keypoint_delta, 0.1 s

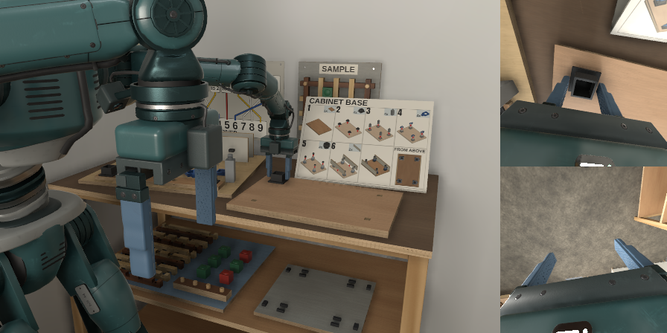R -73 189 395, 0 100 0, 37 0 93, 110. L 90 420 1326, 0 100 0, 90 0 -43, 52. Base. Camera 462, 0 29 96, 100 0 0

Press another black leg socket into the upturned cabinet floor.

R500500500 L500494500 B500500500
